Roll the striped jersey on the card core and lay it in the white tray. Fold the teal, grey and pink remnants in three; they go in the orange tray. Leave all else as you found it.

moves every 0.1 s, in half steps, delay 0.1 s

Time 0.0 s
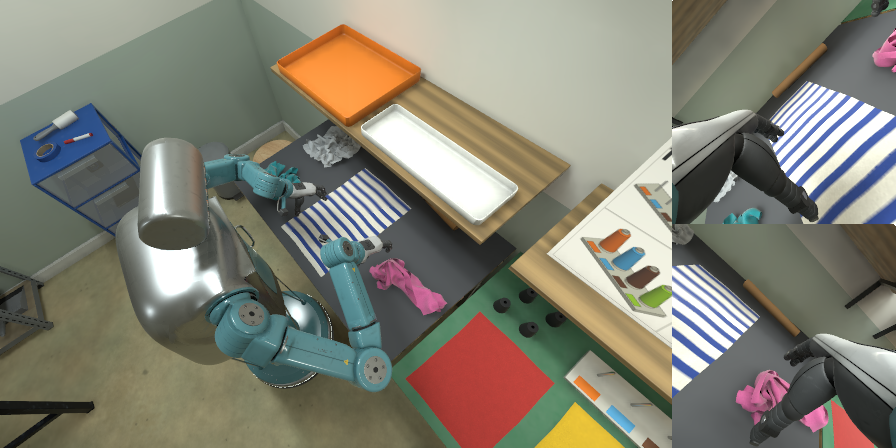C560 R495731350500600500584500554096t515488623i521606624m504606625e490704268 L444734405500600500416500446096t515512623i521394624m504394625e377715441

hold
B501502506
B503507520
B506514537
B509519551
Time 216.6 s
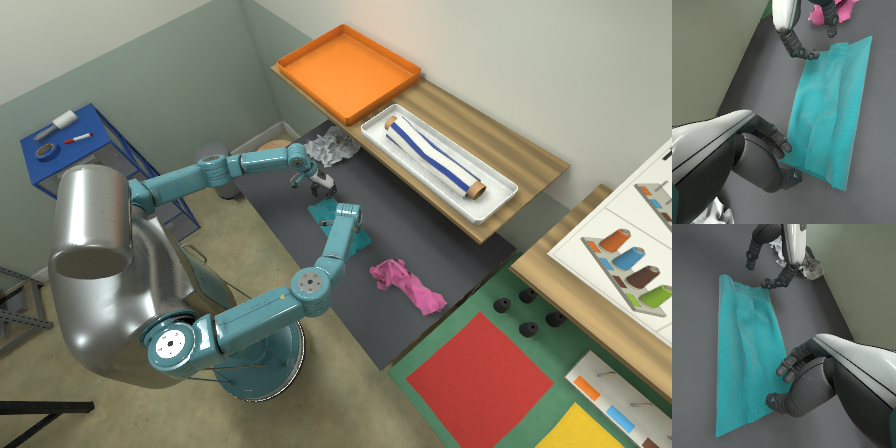C560 R481752384494597478526523594028t515525624i521569625m504568626e463679303 L450753430477597501403477501028t515475625i521432626m504432625e365696424

R490476472521522493500 L467474488501478478500
R484482468521522493500 L460478483499480478500
R482488465519520494500 L459482478499482480500
R484492470515514496500e511494451 L462488481500486486500
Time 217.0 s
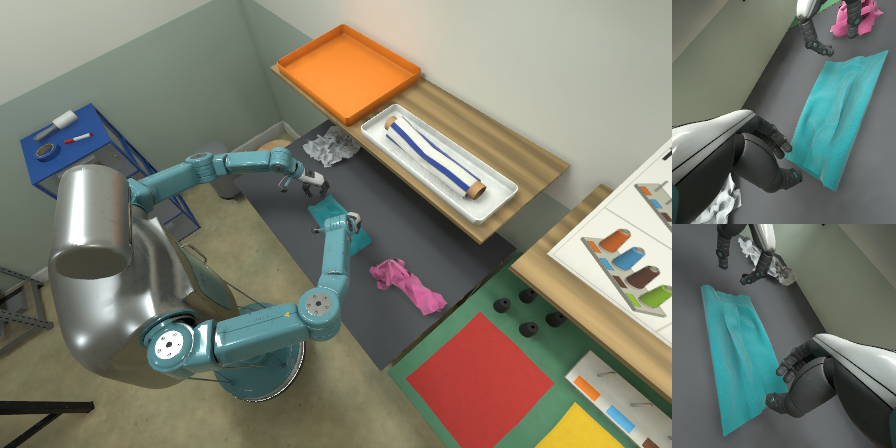C560 R479748378498600494541506591028t515525624i521569625m504568626e468677288 L443748427494600500401494486028t515475625i521432626m504432625e348700431

R487496476508510497500 L472492486499490490500
R494498487504506499500 L487496492499494496500
L496500497
L500500500
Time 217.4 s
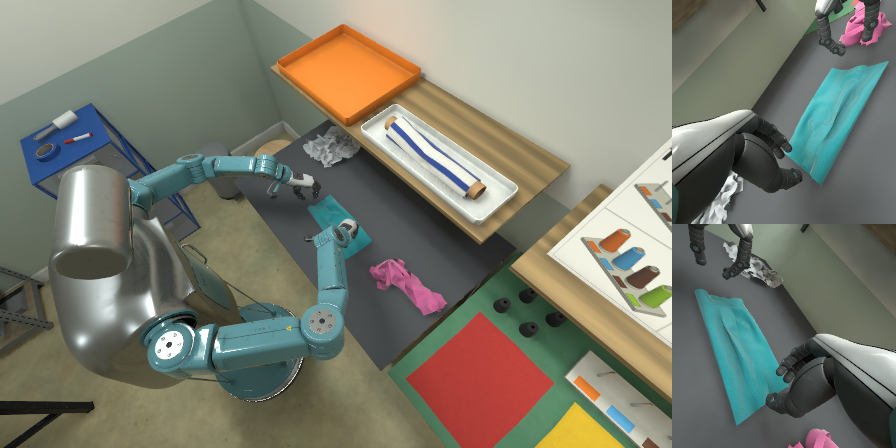C560 R476747374500600500547500588028t515525624i521569625m504568626e468676283 L439747424500600499402500479028t515475625i521432626m504432625e343702432

hold
hold
R491502509504500499500t500499500m500501500 L508500489503500494500t500501500i500499500m500499500
R482502516509498495500 L515502478503502490500
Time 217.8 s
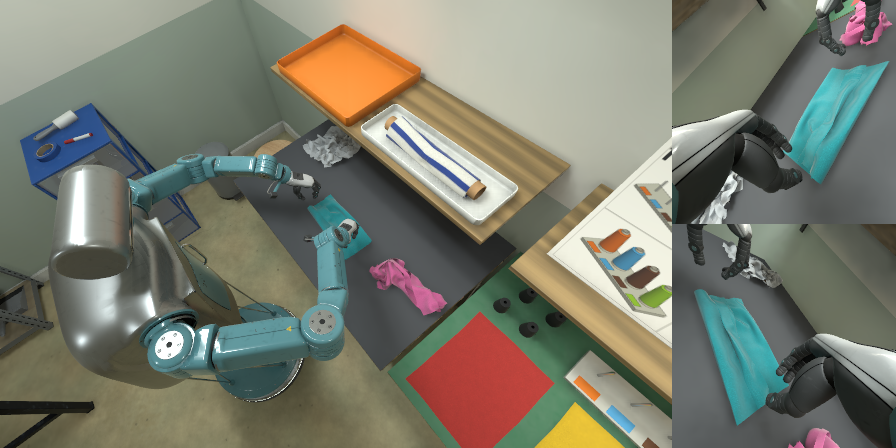C560 R476747375500600501547499588028t515525624i521569625m504569626e468677283 L439747424501600500402501479028t515475625i521432626m504431625e343703432

R472504525513498492500 L521504464502502484500e501512490
R470506530519498491500 L526506459503502480500
R467512534524496489500 L528512455503502474500
R469516532524496487500 L528516457506504473500
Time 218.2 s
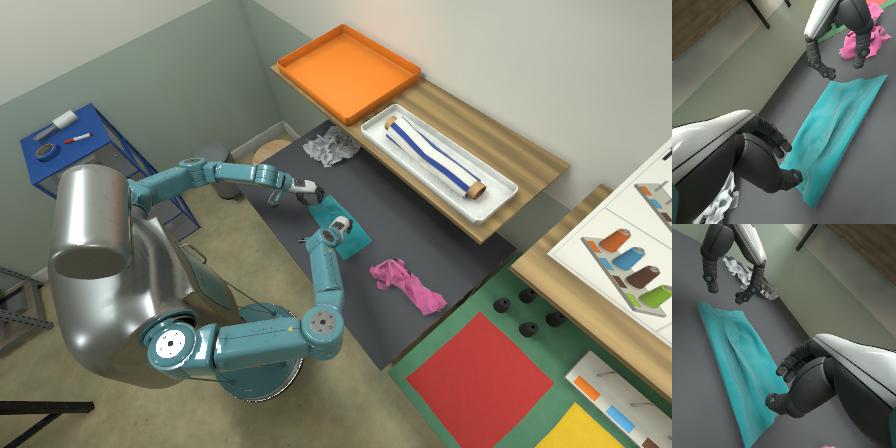C560 R470748381507599514545485588029t515524624i521569625m504569626e467683284 L445748416515599503403515481030t515476625i521431626m504431625e344707428

R474520529526496487500 L525520463506504473500
R477522521526496487500 L522522471504504470500
R484526514526496487500 L515526482504504470500
R491528509524496487500 L510526489505502474500
